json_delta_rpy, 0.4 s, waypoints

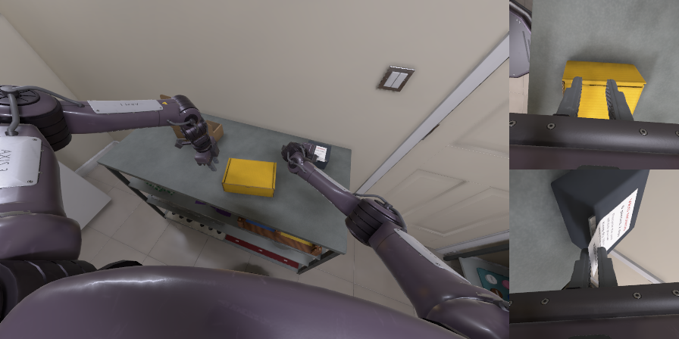R 705 -188 90, 49 -63 -61, 69 -15 71, 8. L 550 255 142, 8 -13 -99, 100 4 8, 30. Base. Head 9 53. Camera 130 14 712, 59 10 -80, 16 -99 0

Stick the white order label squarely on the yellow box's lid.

{"right": {"position": {"x": 0.0, "y": -0.9, "z": -3.0}, "rotation": {"roll": 0.0, "pitch": 0.3, "yaw": 0.2}, "grip": 0.00}, "left": {"position": {"x": 0.1, "y": -0.1, "z": -0.2}, "rotation": {"roll": -0.1, "pitch": 0.5, "yaw": 0.0}}, "base": {"forward": 0.0, "left": 0.1, "turn_left": 0.0}}
